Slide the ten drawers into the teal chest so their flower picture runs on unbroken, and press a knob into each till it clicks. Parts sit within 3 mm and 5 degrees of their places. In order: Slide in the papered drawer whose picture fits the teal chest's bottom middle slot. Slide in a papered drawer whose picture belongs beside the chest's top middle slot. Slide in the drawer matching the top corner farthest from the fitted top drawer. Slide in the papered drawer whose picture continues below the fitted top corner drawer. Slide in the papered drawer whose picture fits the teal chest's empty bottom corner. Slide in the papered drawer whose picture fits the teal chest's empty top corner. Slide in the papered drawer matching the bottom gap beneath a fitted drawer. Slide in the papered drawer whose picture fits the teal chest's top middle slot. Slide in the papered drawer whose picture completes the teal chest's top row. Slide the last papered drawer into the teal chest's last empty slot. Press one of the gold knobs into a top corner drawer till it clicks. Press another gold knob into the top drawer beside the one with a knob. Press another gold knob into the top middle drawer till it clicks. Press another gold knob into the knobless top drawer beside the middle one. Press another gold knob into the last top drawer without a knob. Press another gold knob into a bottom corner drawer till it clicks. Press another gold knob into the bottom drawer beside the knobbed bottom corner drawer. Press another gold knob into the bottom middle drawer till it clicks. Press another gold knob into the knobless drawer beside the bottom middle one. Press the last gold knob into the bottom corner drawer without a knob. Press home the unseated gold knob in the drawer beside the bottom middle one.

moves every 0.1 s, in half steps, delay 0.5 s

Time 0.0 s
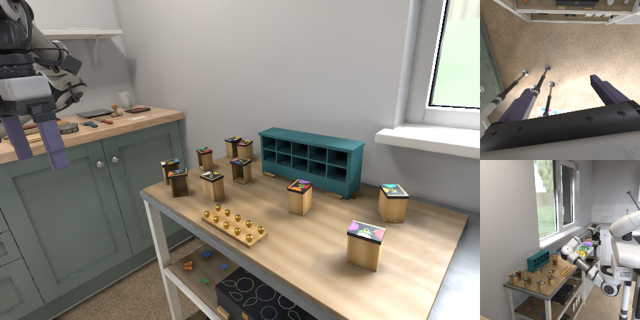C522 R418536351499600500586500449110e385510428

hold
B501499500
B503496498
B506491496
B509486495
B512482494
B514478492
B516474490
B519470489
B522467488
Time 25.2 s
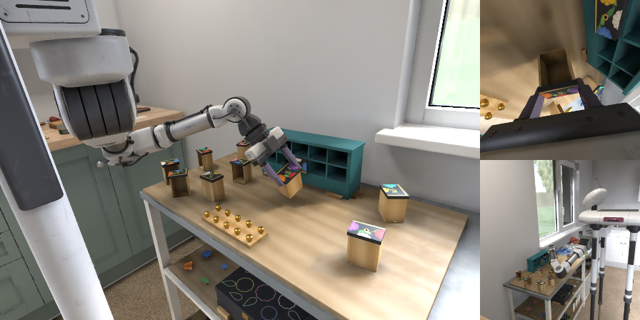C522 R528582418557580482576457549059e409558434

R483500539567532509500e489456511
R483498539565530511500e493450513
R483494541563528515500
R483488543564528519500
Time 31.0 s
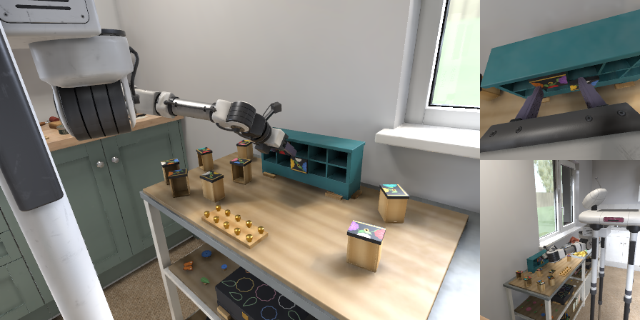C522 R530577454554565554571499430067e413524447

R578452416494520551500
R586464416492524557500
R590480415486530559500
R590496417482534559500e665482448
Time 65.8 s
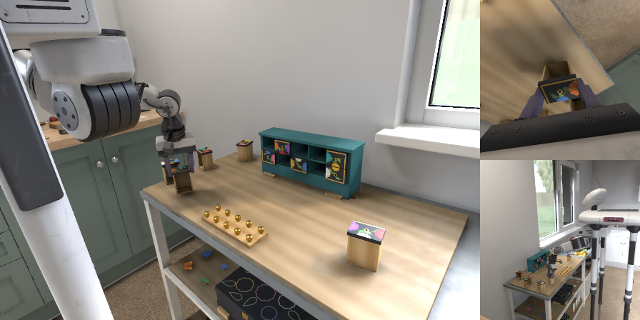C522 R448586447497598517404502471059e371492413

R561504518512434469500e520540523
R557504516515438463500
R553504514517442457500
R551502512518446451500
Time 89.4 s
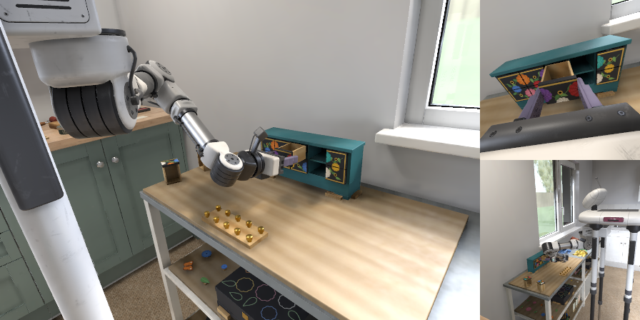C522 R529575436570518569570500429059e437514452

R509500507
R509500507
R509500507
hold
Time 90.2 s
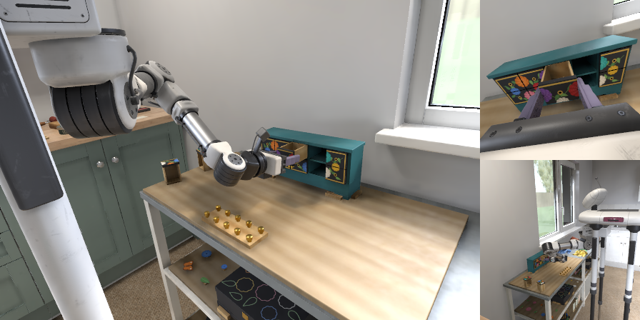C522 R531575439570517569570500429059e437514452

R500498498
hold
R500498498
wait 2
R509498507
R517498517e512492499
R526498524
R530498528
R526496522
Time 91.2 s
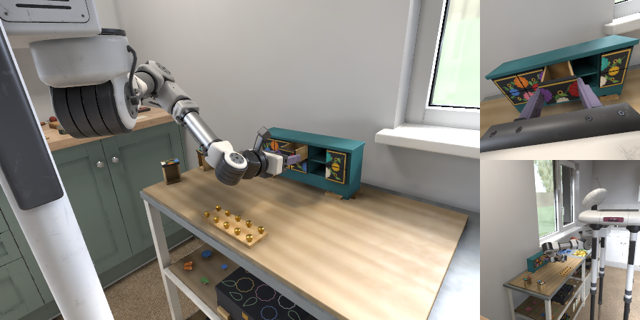C522 R532575440570518569570500429059e438514452

R517498515500500500510
R509498507502500500508
hold
hold
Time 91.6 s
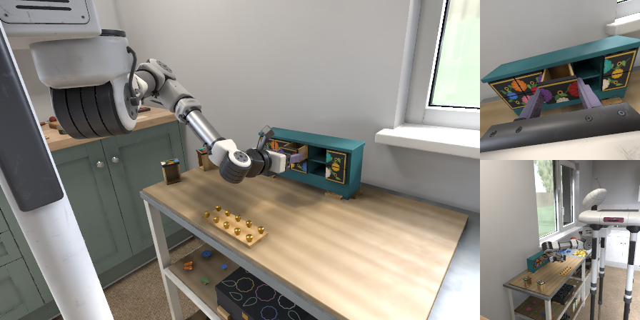C522 R535575443570518569570500429059e439513452

R498500498
R487500489
R478500480e494500500
R480500477e500500500
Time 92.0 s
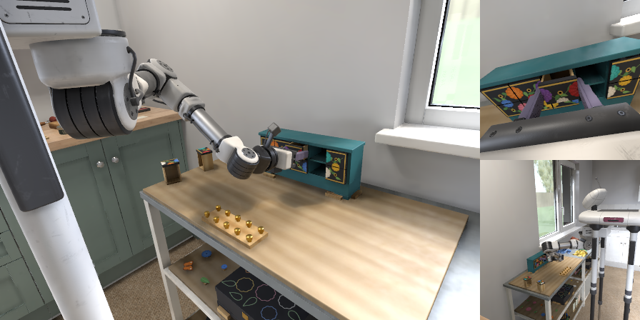C522 R539575446570518569571500429066e440513452

R490500479
R505502482
R517502485
R522500500
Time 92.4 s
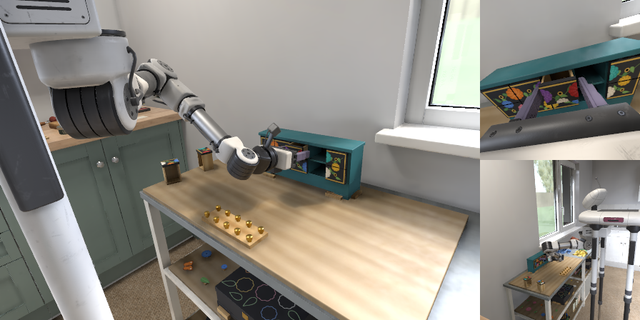C522 R538575445570517569570500429069e440513452

R523500514
R522500520e510494499
R517500519e510490499
R513500513
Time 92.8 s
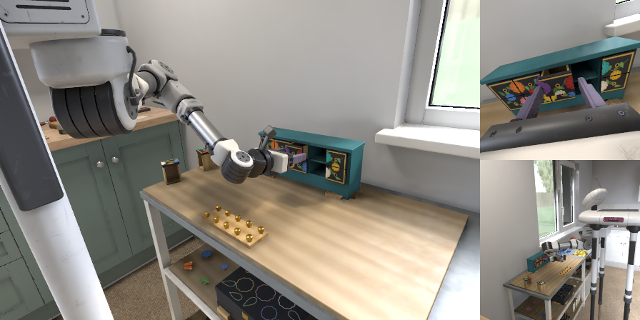C522 R536575441570517569570500429067e440514452

R507500508
hold
hold
hold
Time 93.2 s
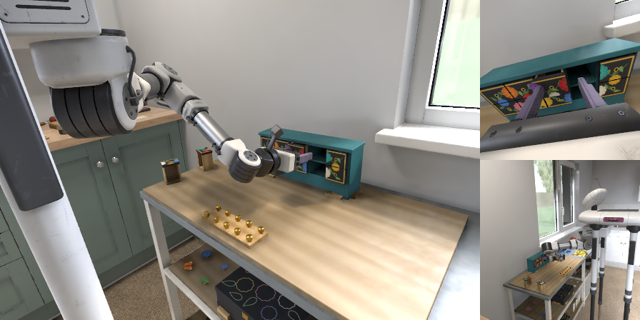C522 R540575443570517569570500429067e443515452

hold
hold
hold
R502500502
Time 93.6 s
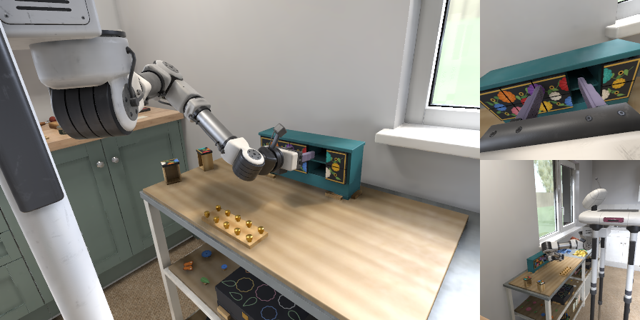C522 R542575444570517569570500429067e444514452

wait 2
R486502503496500494500
R468506506487498489500
R443514522468494480500e417504496
R425518540452492473509e375494487
R418520552442488470500e341512469
R422518552438486468500e330532450
R429514549436484469500e341546433
R435512545436480471500e366548428
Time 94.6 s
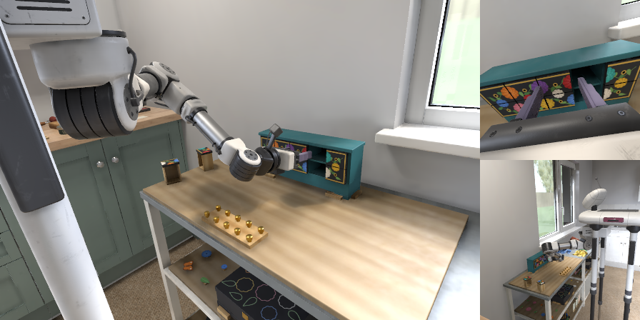C522 R538576445570518569571491430067e435516452

R441508542438478470500e393540430
R445506542438476472500e415534434
R445506540436472475500e438514446
R447504538436470477500e451504455
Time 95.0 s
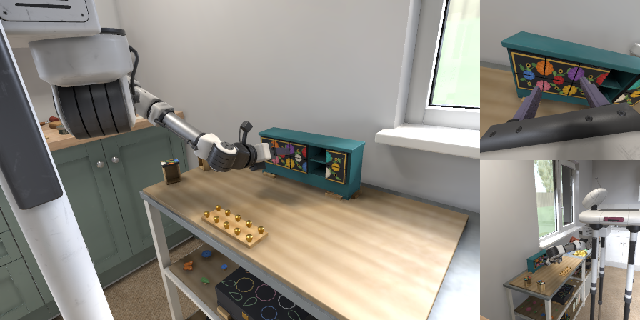C522 R523579455569530566571454447076e409518446

R448504536438468478500e461490467
R448504536438464478500e470492472
R447502538440462480500e478482480
R445500538441460482500e483482483
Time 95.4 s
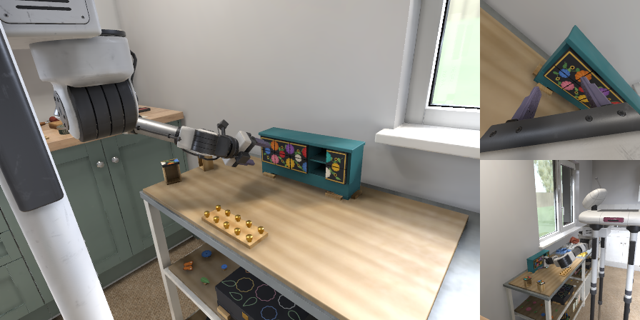C522 R509581465566547558561421494076e382528428

R443498538441456484500e485488485
R441498538443454486500e489486489
R439496541445454488500e494476494
R435494545447452488500e496478496
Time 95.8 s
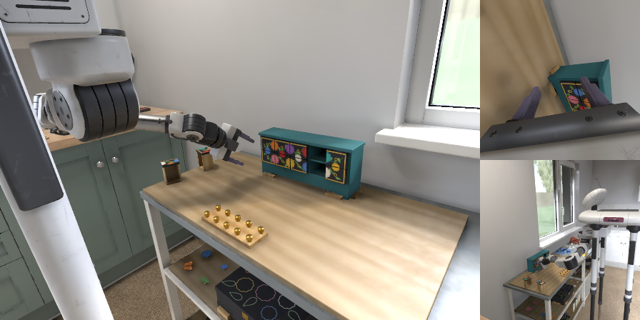C522 R499582472562559551545420538076e376527423

R429494549449448490500e498482498
R424492552449448492500e498486498
R420492554453448493500e500486502
R422494554457450493500e505474508
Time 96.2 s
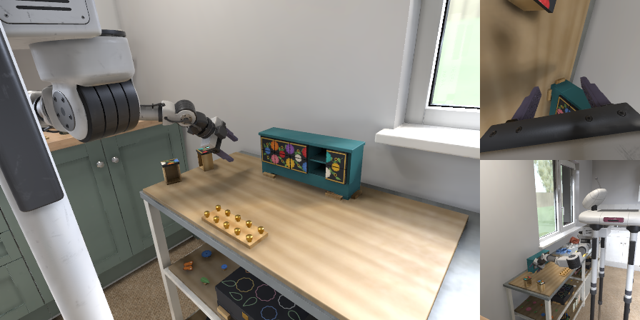C522 R487582480556572541517442579076e373523420

R445498540469462494500e505478510
R470498522484474497500e502486504
R488506507494488498500e498500500
Re500500500
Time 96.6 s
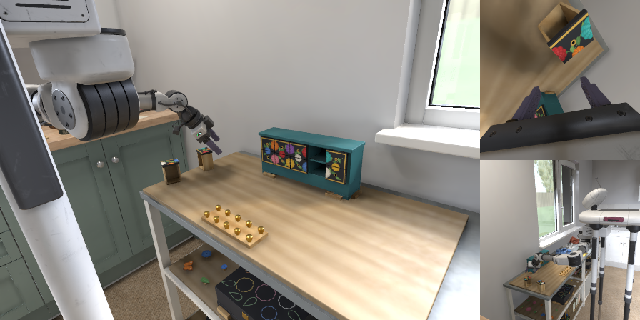C522 R469580492548583529476481595076e372519419

R500502500500500500500
hold
R500502500
R500518498
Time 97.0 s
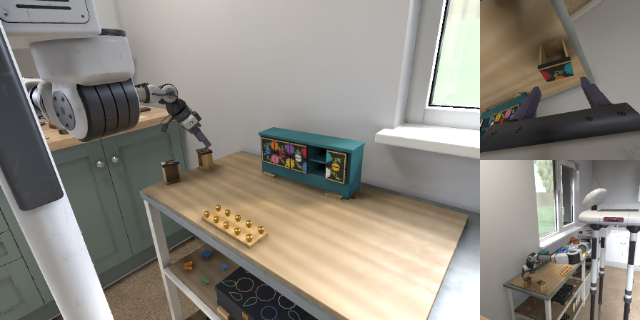C522 R459579499544587524452500588076e373516420

R502536498500498500500
R502542498
R500540498
R500530498e502510502
R500516500
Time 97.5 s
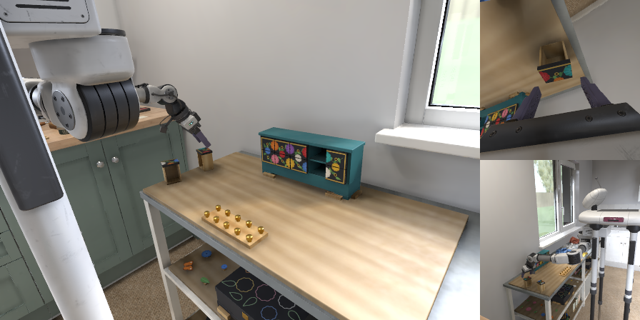C522 R459580499544587524452500588076e373516420

R500506500
hold
R500500500500500500468
R500500500
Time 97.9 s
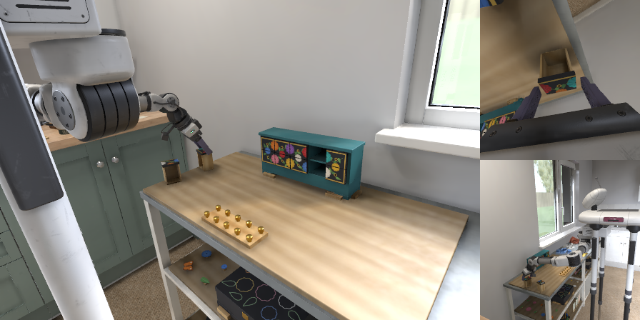C522 R459589499544587524451500587076e373521420

R500502500
hold
hold
hold
hold
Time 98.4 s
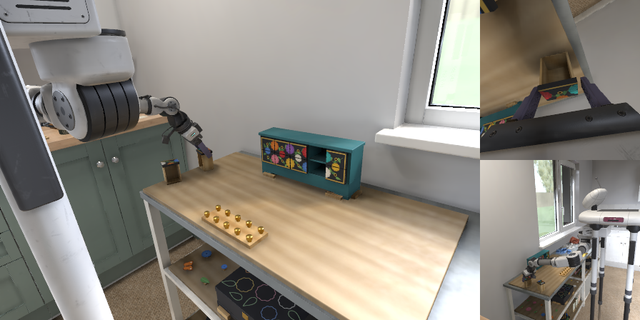C522 R459590499544587524451500587076e373521420

hold
R506484494502502502500
R513468483504508504500
R531456456513526507500
R549456432523546512500e493460492
R562468421533556514500e493464492
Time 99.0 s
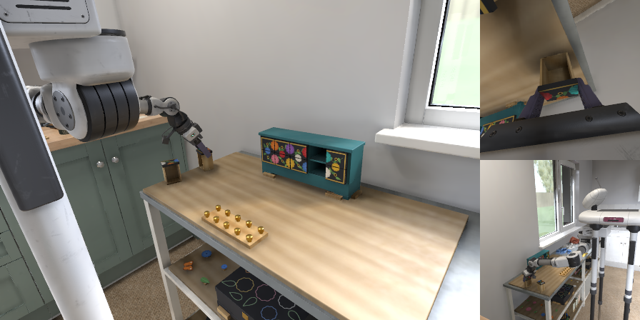C522 R459590499544587525451500587059e373521420

R566484421539560513500e496480494
R567496427543560511500e502492500
R563504435545558513500
R560508441547556513500
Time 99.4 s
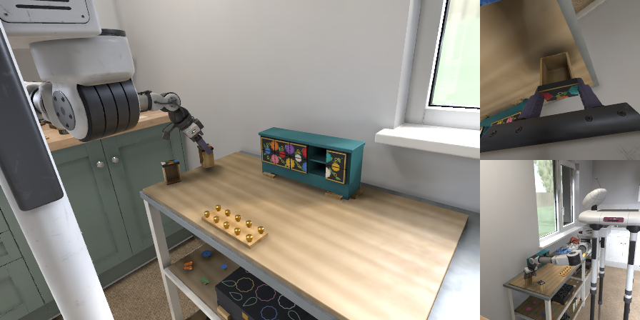C522 R464583492543587525463492593059e372515419

R556510446551554512500
R555510450553552514500e511526513
R555512452555550516500
R555512452555548518500
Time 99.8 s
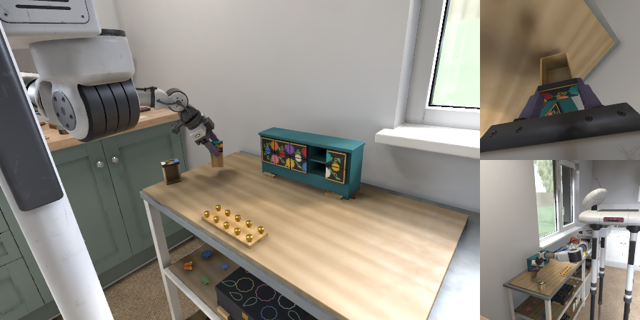C522 R478580477547583531506462592059e372512419

R555512454558546520500e528542526
R555510454558544524500e541530537
R557510454558542526500e549526545
R557508452558540528500e564520551
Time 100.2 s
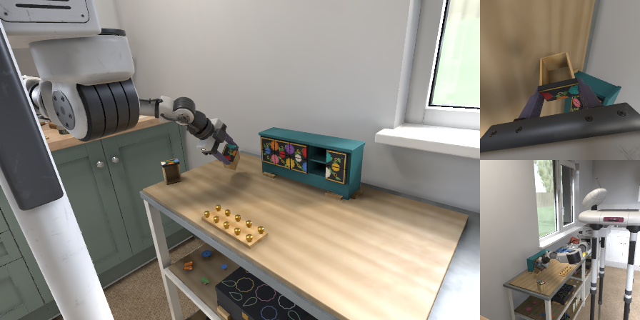C522 R490582465553574541544435562059e374518422

R558506450558538530500e579512560
R564502445556538532500e603504567
R570498443555538534500e621494569
R576490436551538538500e647484565
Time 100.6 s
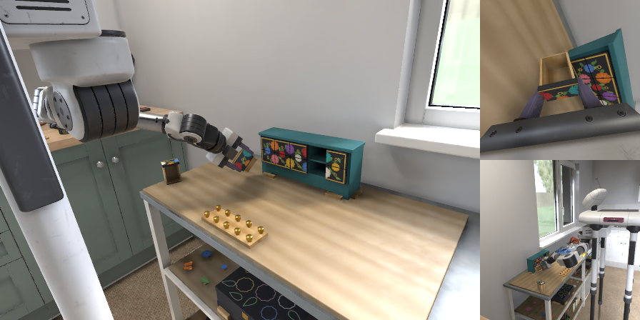C522 R501585455558563551568428513059e382525429

R581482430549536541500e671474558
R587468429543532539500e676464543
R586456436537528535500e662456524
R565460457522518522500e609468508
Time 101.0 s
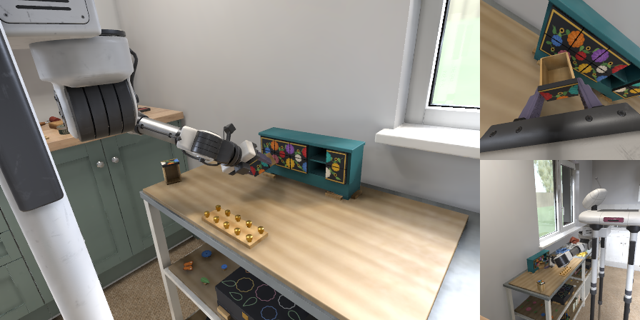C522 R512586445560554558578446469059e396527439

R541474481e556484500
R520486495e518494501
Re504500500
hold
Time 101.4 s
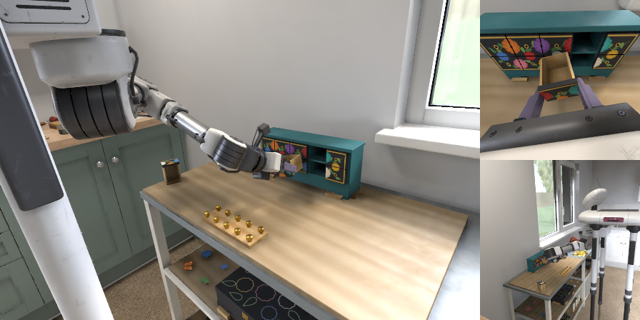C522 R529582431561550561575486436059e429521451

hold
R500502502
R502502504
R506502506500500498500
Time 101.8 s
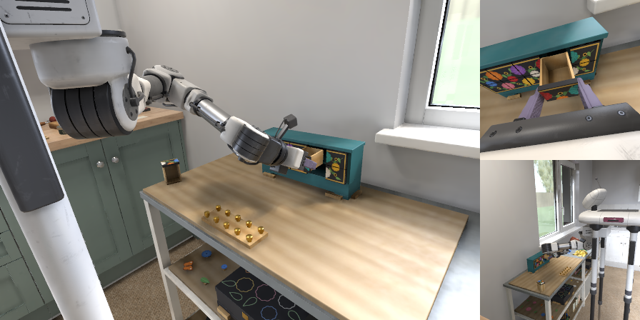C522 R539576425561551561571500429059e445517452

R509502507
R509502509
R507500510
R507500510
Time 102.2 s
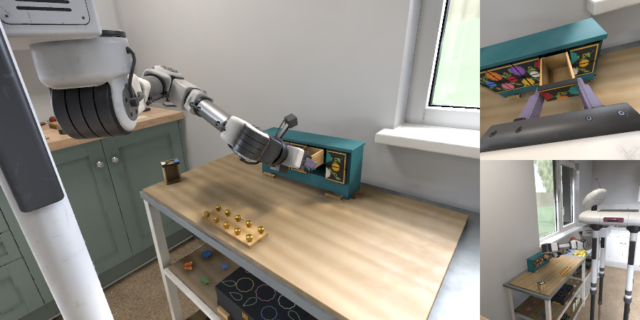C522 R540576426561550561571499429059e445517452

R507500508
hold
hold
hold
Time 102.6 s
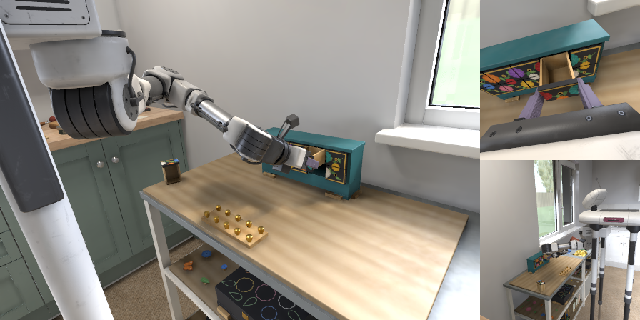C522 R541577427562550561571499429059e445518452

R509500509500498500500
R517500519e510492499
R524500526
R524500526
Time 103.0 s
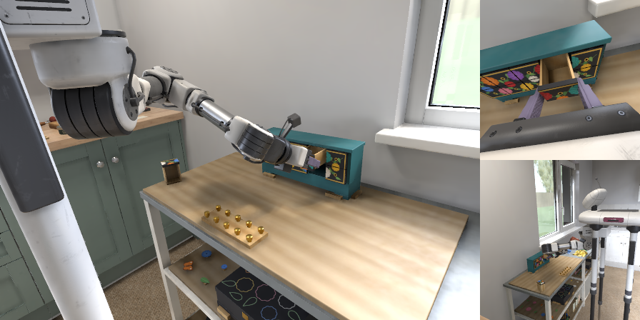C522 R542577428562550560570499429059e445517452

R520500523
R515500517500498500510
R507500510500498500508
R502500504
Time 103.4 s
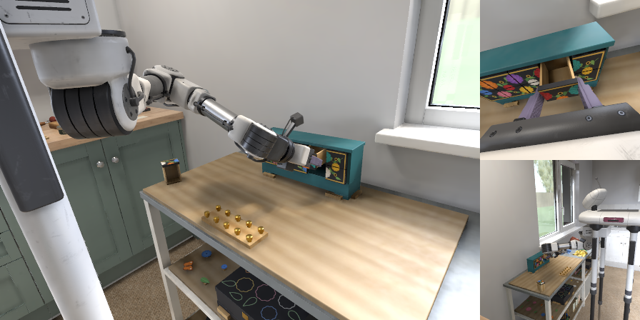C522 R545577431562550561571499429059e445517452

hold
hold
hold
R498500496
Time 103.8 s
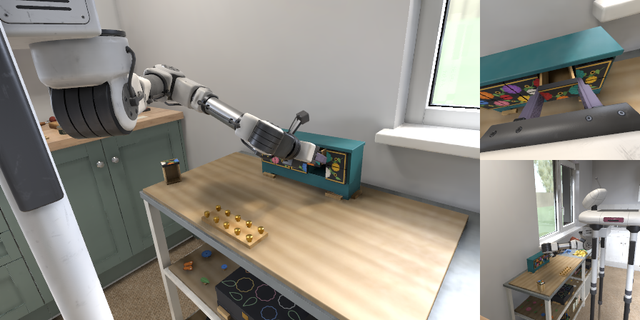C522 R549577435562550561570499429059e446516452

R487500487
R476500478e496498500
R474500480e494496500
R477500488
R480500503
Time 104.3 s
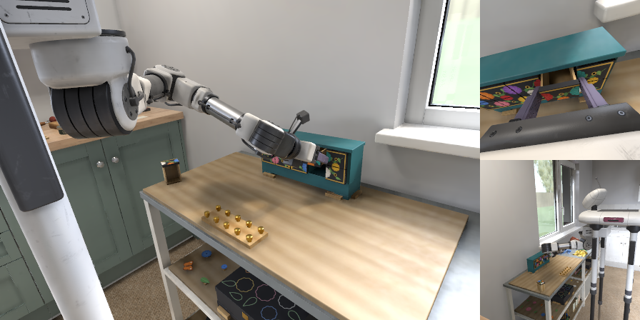C522 R549577435561550561571499430069e446517452

R487500517
R504500524
R518500527e500492500
R522500524e508490499
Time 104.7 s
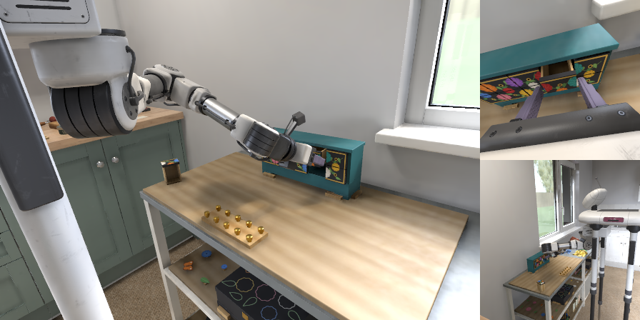C522 R545577431561550561571499429067e445516452

R517500519
R513500513
R509498507
hold
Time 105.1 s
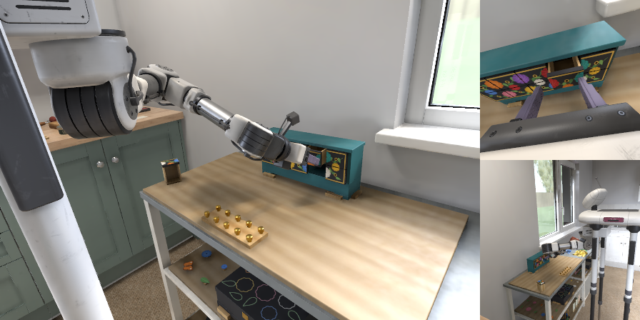C522 R543577434561550561571499430067e442516452

hold
hold
R484500499502500506500
R462498501505502514500
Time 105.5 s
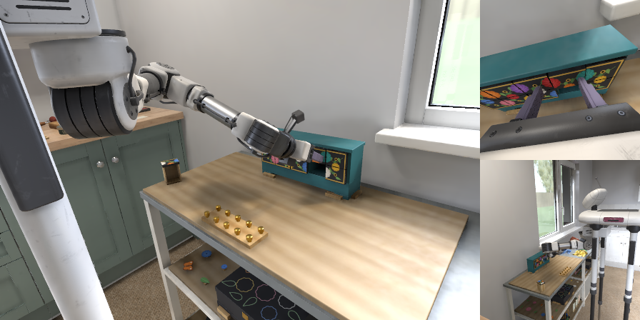C522 R547577438561550561571499430067e443515452

R426496509510504533500e470432496
R395496524512504551509e463398487
R378498533511504563500e458384477
R372504537507506572500e444418476
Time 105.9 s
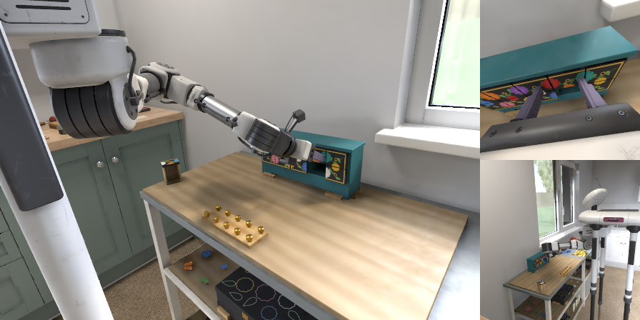C522 R547577438561550561571499429067e443515452

R373506539505510574500e430460479
R375506541501512574500e426486481
R377506539497518574500e424498481
R378508537493522573500e426502479
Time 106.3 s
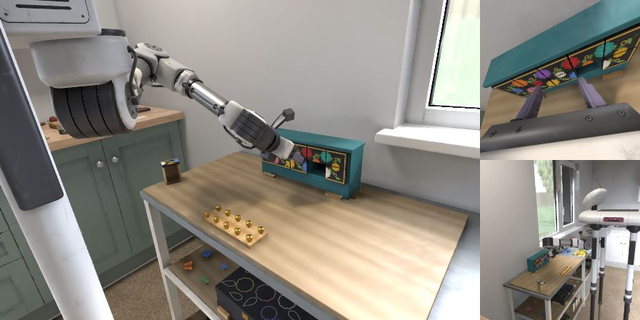C522 R529576441548561563566524428067e437502451

R379508539491528571500e424502475
R381506539489534567500e424502469
R381504539487538563500e419502464
R382506539484542559500e417502458
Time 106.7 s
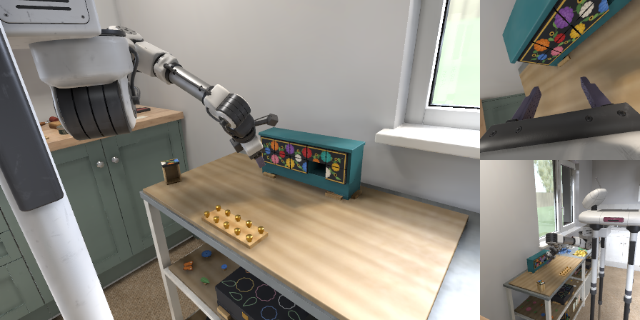C522 R503577450516576563538554425076e423490446

R383504541482548555500e416500448
R383504541482552551500e417496440
R385500540481556547500e415498430
R387498540483558543500e414500420
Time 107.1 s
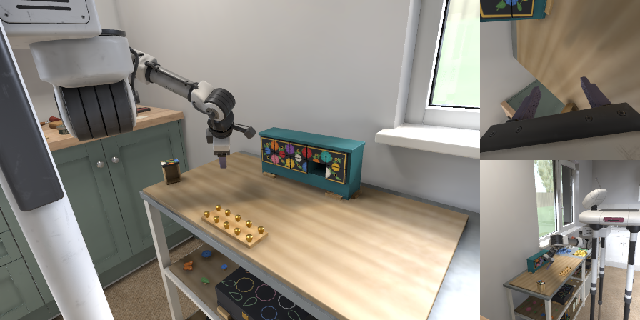C522 R477578458490582557491556418076e406491441

R393496540483558539500e422502417
R404496537485556535500e438500424
R438500525488542527500e458510451
R469504512493526517500e482508477
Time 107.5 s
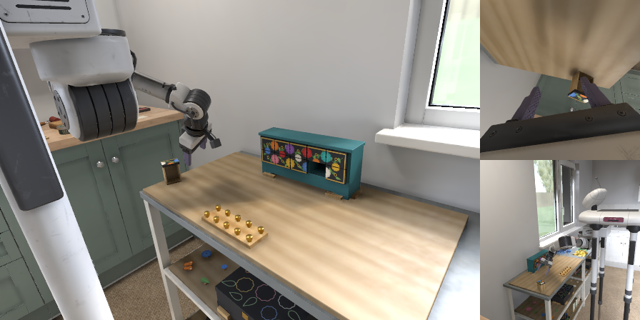C522 R452579466477582552444533424076e388490430

R490504505497512508500e496502494
hold
hold
hold
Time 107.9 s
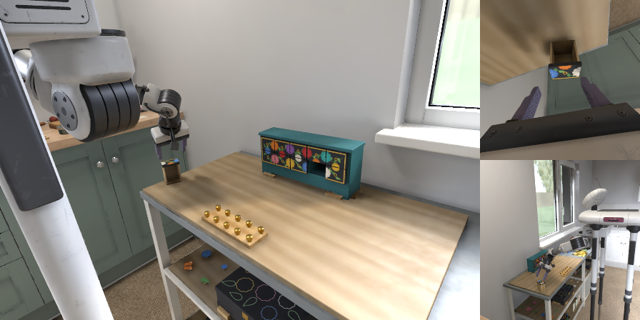C522 R430579474476582552411504454076e370491411

hold
hold
hold
hold
R502520496
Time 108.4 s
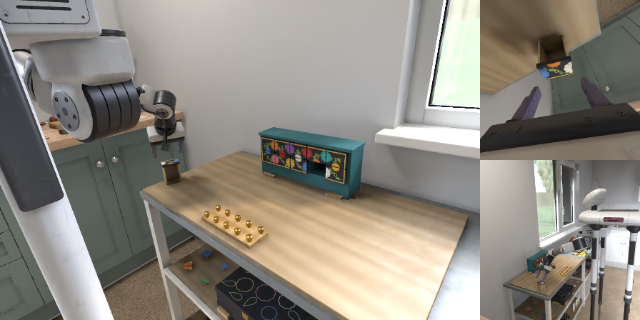C522 R429579475476582552409500458076e369491410

R504538494
R504546496
R500540500
R500530500
R500518500
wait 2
